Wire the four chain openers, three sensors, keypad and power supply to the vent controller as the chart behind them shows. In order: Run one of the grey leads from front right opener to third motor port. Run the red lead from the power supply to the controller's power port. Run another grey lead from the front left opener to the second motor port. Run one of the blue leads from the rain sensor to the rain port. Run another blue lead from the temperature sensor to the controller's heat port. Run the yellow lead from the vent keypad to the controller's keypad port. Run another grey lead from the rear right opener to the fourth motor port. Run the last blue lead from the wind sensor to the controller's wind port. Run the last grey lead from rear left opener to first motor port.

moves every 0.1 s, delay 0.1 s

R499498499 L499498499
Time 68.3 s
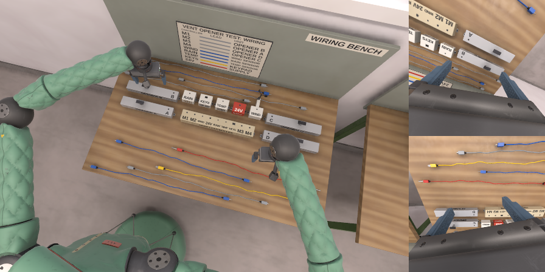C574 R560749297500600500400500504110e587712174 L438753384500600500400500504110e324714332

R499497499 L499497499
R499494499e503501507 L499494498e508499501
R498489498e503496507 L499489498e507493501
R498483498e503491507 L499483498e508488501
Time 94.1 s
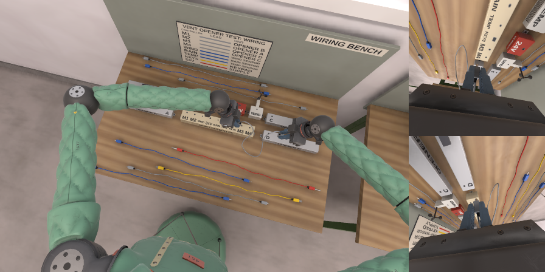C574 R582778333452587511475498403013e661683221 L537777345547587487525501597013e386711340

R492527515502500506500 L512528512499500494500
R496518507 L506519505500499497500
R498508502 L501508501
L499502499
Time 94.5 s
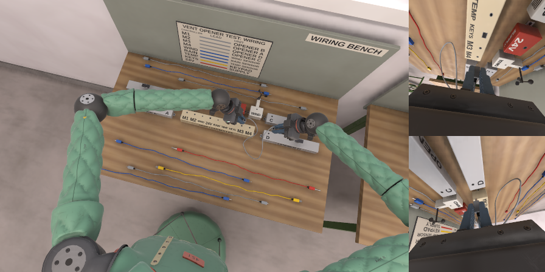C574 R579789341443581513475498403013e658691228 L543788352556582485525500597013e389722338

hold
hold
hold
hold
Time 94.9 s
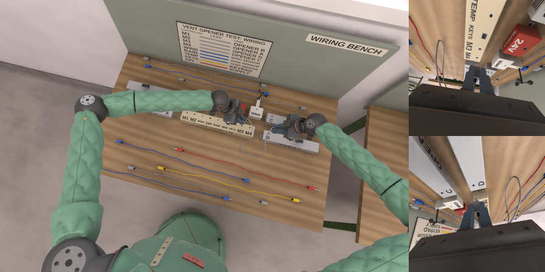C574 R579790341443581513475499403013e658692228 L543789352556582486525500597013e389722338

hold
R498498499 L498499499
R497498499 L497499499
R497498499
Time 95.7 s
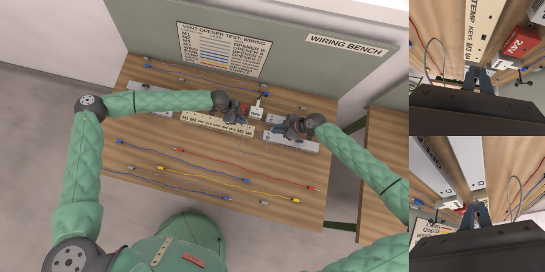C574 R579790341443581513475499403013e658692229 L543789352556582486525500597013e389722338

R499519499501501500500e495512510 L498519499
R499523499e494516511 L498522500500500499500
R499519499e494515511 L499520499
R499512500e495511509 L499513499
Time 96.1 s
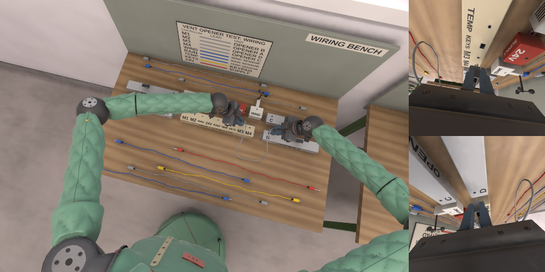C574 R579798341443581514475499403013e657695230 L542797352556581486525500597013e389726336

R499507498e496507508 L499507499
R499502499 L498502499
R499501499 L499501499
hold
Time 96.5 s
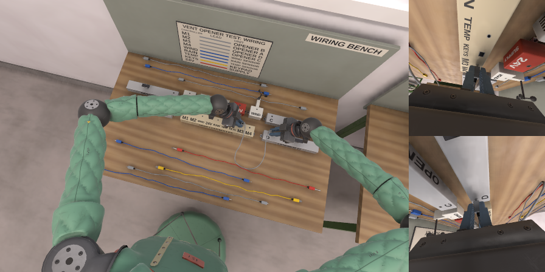C574 R579801341443581515474500403013e656697231 L542801352557581486525500597013e389729335

hold
R499503499 L499503499500501501500
R499506499 L499506499
R498508499 L499508499500500501500
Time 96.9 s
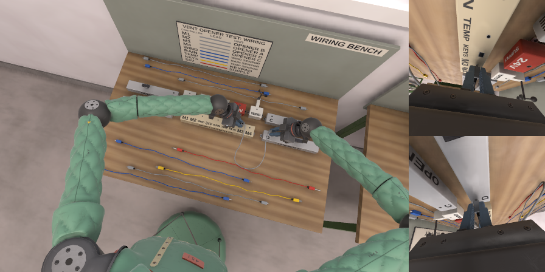C574 R579802342443581515475500403013e656697231 L543801352557581485526500597013e390729335

R498509499500500498500 L499509499
R498509499 L499509499500500502500
R498504499
R499501499 L499501499500500501500
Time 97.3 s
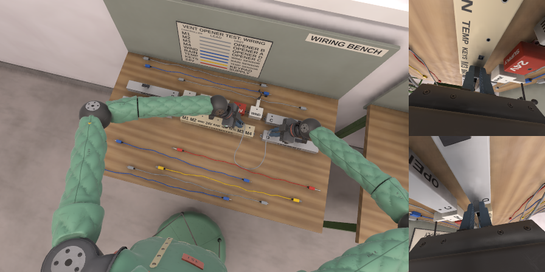C574 R579803342443581515475500403013e656698232 L543803352556581485525500597013e391730335

R499498499500500500500 L499497499500500500500
R499497499
hold
hold
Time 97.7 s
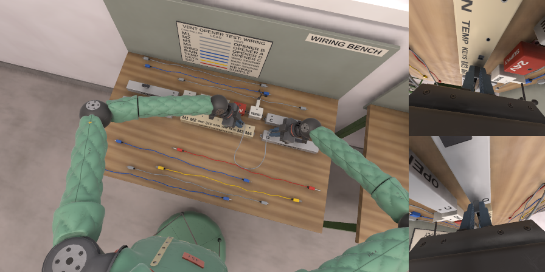C574 R579803342443581514475499403013e656698231 L543803352556582485526500597013e390730335

R499497499500500500512 L498497499500499499512
Le505499501
hold
hold
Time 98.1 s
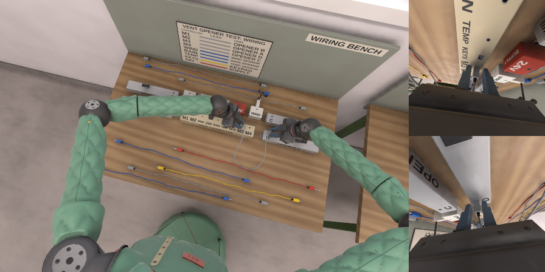C574 R579803342443581514475499403025e656698231 L542802352557581485525500597025e390729335

R500497498 L498496499
R502493498 L496492500
R506487497500500499500 L491487501
R511480496e502493497 L486481502501500501500
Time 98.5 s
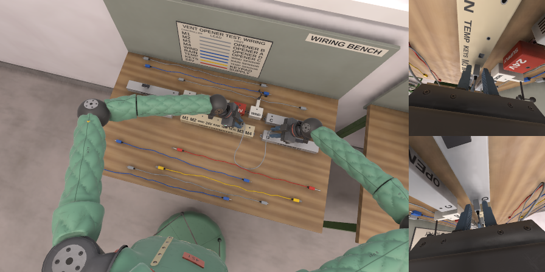C574 R580801341443581514475499403025e657697230 L541801352557581485525500597025e389728336

R514474494499500496500e503487496 L483476502502500504500
R513472491498500492500e502480500 L483473499502501508500
R510473488497500488500 L483474496503501512500
R509473487495500484500 L483473494504500515500
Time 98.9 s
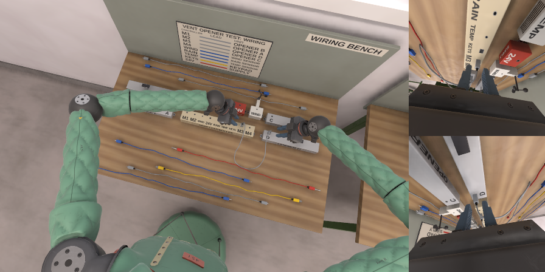C574 R585791338450585513474500403025e659690226 L535791352550586487525500597025e385720337

R509474485494500482500 L483474492505500518500
R508476482494500481500 L481478490505501520500
R510482478494500480500 L478483488506501520500e521467510
R511490474494500480500 L474491485506500519500e520471508
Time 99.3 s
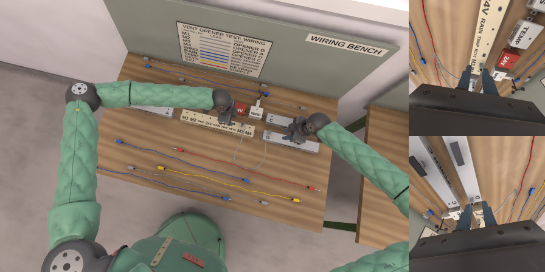C574 R590781332474596506474499403025e660679225 L527781349526596494526499597025e388706342

R512496470494500480500 L471496482505500520500e518478506
R513500468494500481500 L470500481505501520500e519483505
R513502468494500481500 L470502482505501520500
R513504468494500480500e498506507 L470503482505500520500
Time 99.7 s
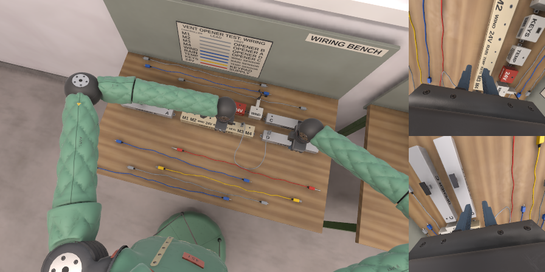C574 R596780319502600499474499404025e660672224 L516780342498600502527499596025e393694344

R512507469494500480500e497508511 L470506482505500520500
R511512470494501481500e495509516 L472511483505501519500
R511513473494500481500e495517516 L474515485505500519500
R511517473494500480500e495520517 L474517485506500520500
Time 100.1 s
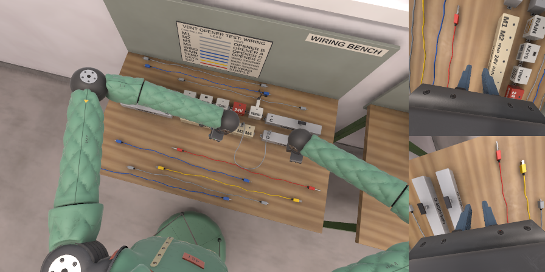C574 R602784307529595491472499404025e659674226 L504784335470595509528499596025e401689346

R511517473494500480500 L475516485506500520500
R510515474495500480500 L475515485505501519500
R509515473495500481500 L475517484505501519500
R510514474494501481500 L475516484506500520500e534508499
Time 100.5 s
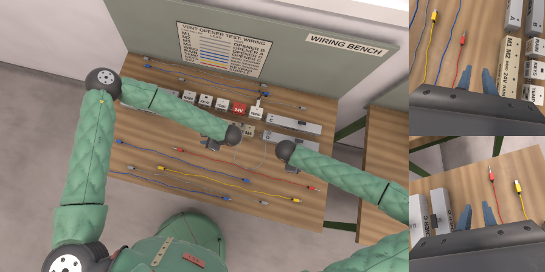C574 R607792296555582484472500404025e657680232 L493792329445582516528500596025e412690346

R510514474494501481500e487512528 L476515484506500519500e544497498
R509515474495500482500e487513527 L477515485505500517500e541497497
R508514475496500486500 L479514486504500514500
R507514477497500491500 L480515485502500510500
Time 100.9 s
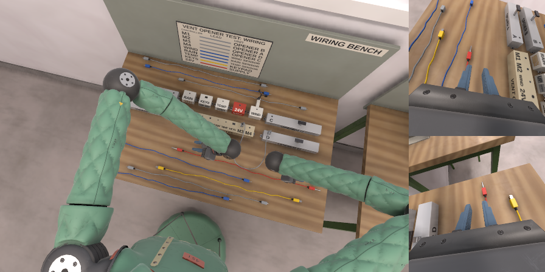C574 R612799285574563478472500404025e653685241 L484799323426563522529500596025e427690346

R504510482499500495500 L485511488501500505500
R502506488 L489507492
R500502494 L494503496
hold
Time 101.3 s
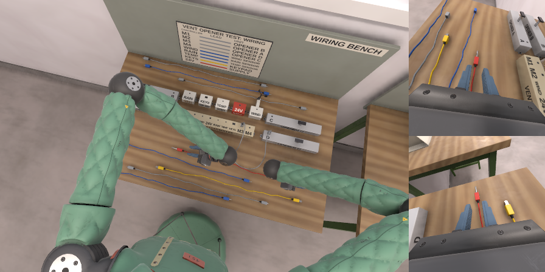C574 R614803278578558477472500404025e652689242 L478803319421557523529500596025e429695345

R499499499
hold
L499499499
R502501498 L495502500
R509506496500499499500 L489507501500501500500
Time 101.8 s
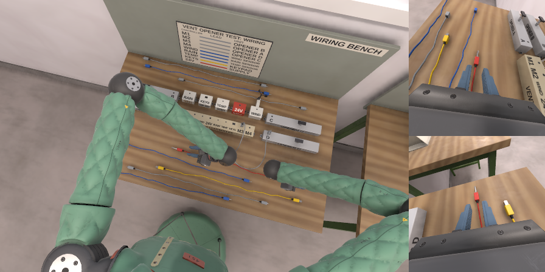C574 R614804278578558477472500404025e653689242 L478804319421557523529500596025e429695345

R516512495499498499500e503508493 L482512504500502500500
R522516493499497500500e507516481 L476517506
R522516492500498500500e509516477 L476516507
R517512493e506518480 L481512505
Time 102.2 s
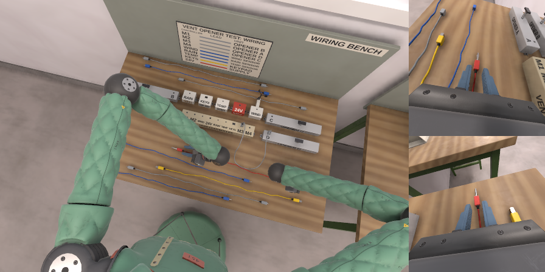C574 R622810276579557478474499403025e655692236 L470810321422557525530500595025e425697345

R511506496e504513486 L487507503500501500500
R505502498 L493503501
L497501500
hold
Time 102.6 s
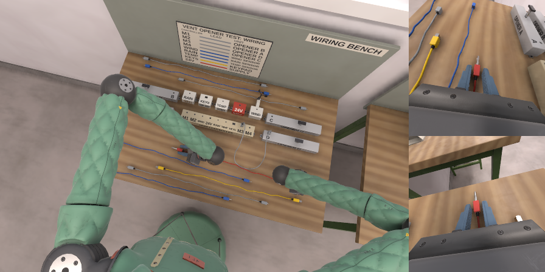C574 R626813275579557479475499403025e657697229 L466813322422557525531500595025e421698345

hold
R499498499500500500475 L499499499500500499475
hold
hold
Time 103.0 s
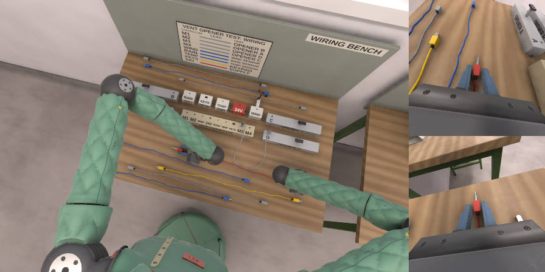C574 R626813275579557479475499403014e657697229 L466813322422558525531500595025e421698345

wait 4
R499499500
hold
L499500499
R499499499
L499500499500500500500
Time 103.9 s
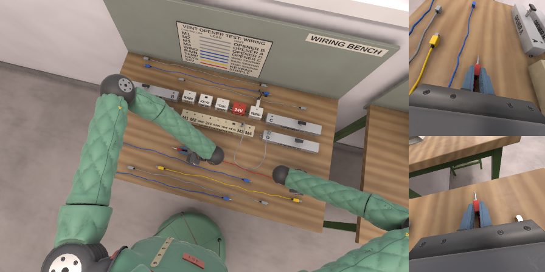C574 R626813275579557479475499403013e657697229 L466813322422558525531500595013e421698345

hold
R499498499 L499499499
R498492500 L499495499
R495483502501500501500 L499489499500500498500
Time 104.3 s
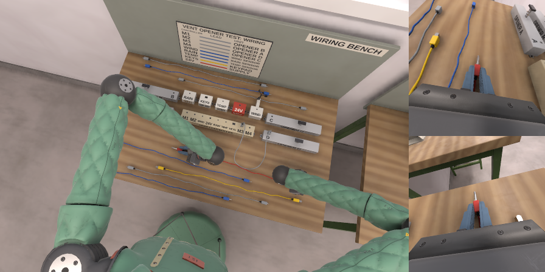C574 R626813275579557479475499403013e657697229 L466813322422557525531500595013e421698345

R489471507503501504500 L500481500499500495500
R482463511505503508500 L502474501497499491500e482477503
R474459517506504512500 L505471502496499487500e472474503
R469461522507504515500 L506470503495499484500e463478501
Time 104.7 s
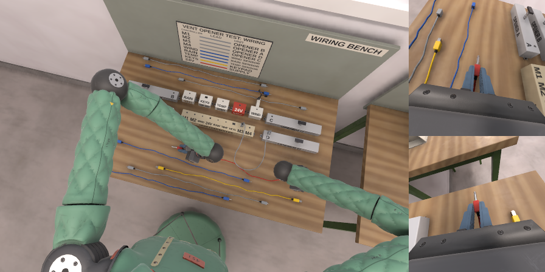C574 R621800279573565480472502404013e659692225 L467804323428565523530500595013e416692346

R465468528508504517500 L508471504495499482500e461480499
R463474533509504517500e500494504 L509471505495499482500e460480497
R461480536509504517500e496494514 L511474508494500482500e462485497
R461485538509505517500e494497519 L514476511494500482500e463489496
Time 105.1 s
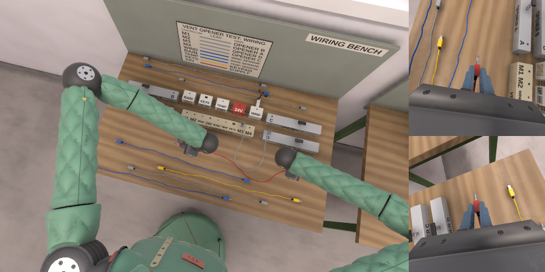C574 R605788292554583486465506406013e660687223 L471792325448583517529499596013e398681346

R459485541509505517500e493498521 L516477514495499482500
R459487540509504517500e493501520 L517480516495499482500
R458485541509504517500e493501520 L518479518495499481500
R459485540509504517500e492504520 L518479517495499481500
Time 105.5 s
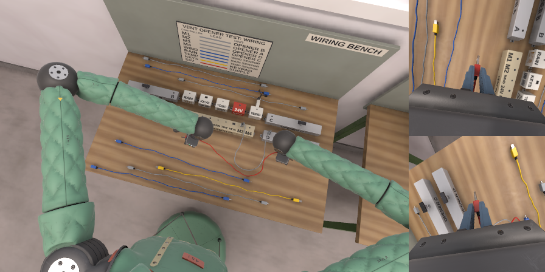C574 R588782309530595494457508410013e658685230 L479783332472595509528499596013e382677343

R458485541509505517500e491504522 L519479517495500481500
R458485542510505518500e489507523 L519479518494500481500
R460485542510504517500e490506521 L519480519494499482500
R461487543509504517500 L519484520495499482500
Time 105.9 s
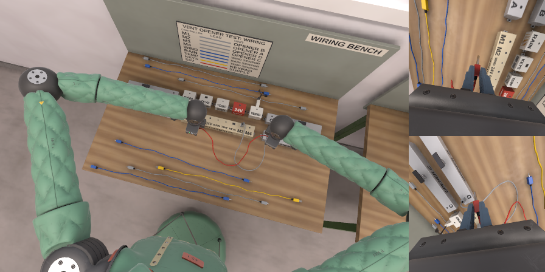C574 R571775327506600506449508414013e655686238 L487774340499600501528499596013e369678339

R464490547509504518500 L519489523495499481500
R469494549510504518500 L517495525495499481500
R473497552510505518500 L517498527495499481500
R475499554510505517500e485520524 L517501526494500481500e493526495
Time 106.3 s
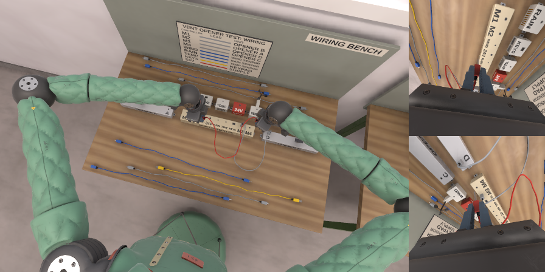C574 R556772348481596519443505418013e651690245 L495771350525597494526500597013e361683336

R477501555510505517500e482522526 L516505523494500481500
R478504552509504516500e481526525 L514509519495499482500
R481513544508504513500e480529524 L509518513496499485500
R486522535506503510500e481530520 L505524508497499489500
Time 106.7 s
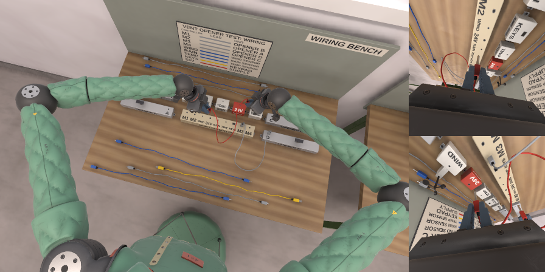C574 R546773370461586532437500422013e645698253 L502774360549586486526501597013e357694333

R491527522504502506500e483526517 L503522503
R496526511 L502517500500500498500
R499516504 L501509499
R500507500 L500503499
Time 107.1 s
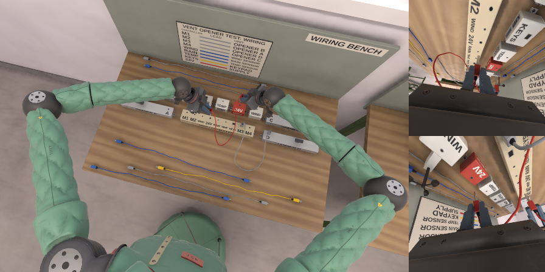C574 R543783379455582536435498424013e640707258 L503783362556582485525500597013e356703332

hold
hold
hold
hold
hold
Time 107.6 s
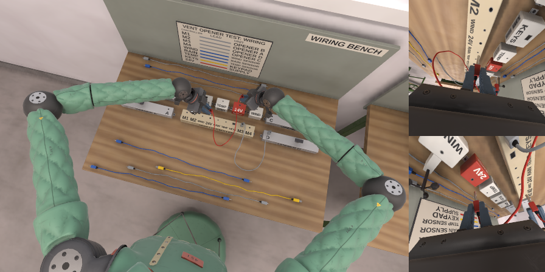C574 R543784380455582536435499424013e639708259 L503783362556582485525500597013e356704332

R500499499
hold
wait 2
R500505498 L499505499
R500511498501500500500 L499512499500500499500
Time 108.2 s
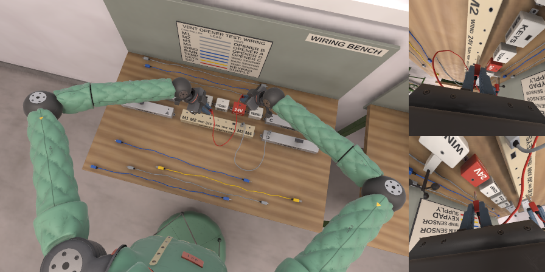C574 R543785380455582537435499424013e639708259 L503783362556582485525500597013e356704332

R500518498 L499519498
R500521499501500500500 L499522499500500499500
R500519498 L499519499500499499500
R500512499501500500500 L500513499e508510501
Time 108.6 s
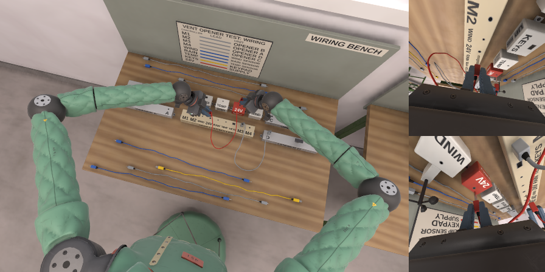C574 R544793379455581537435499424013e638712259 L503792362557581485525500597013e357709331

R500506499 L500506499e508506502
R499502498 Le507505502
L499500498
hold
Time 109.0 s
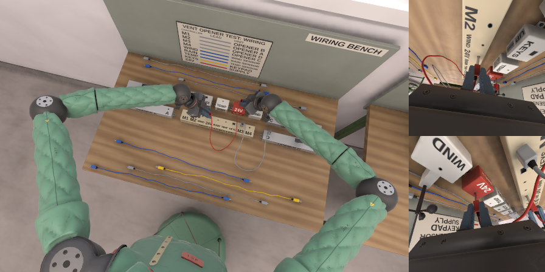C574 R544796379455581538435500424013e638714258 L503795362557581485525500597013e357710331

hold
R500501499 L500502499
R500505499 L500505499
R499509499 L500509499
R500511499500500499500e492506508 L500511499500500501500
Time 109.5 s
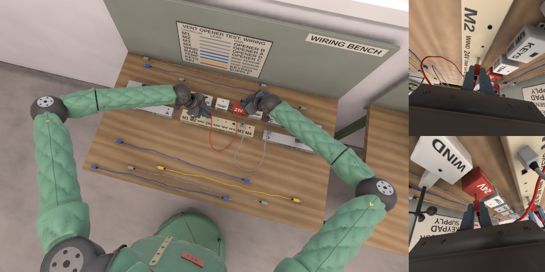C574 R544798379455581538435500424013e637715258 L503796362557581485525500597013e358711331

R499514499 L500515498
R499514499499500499500 L500514499
R500514499 L500514499
R500514499 L500512499
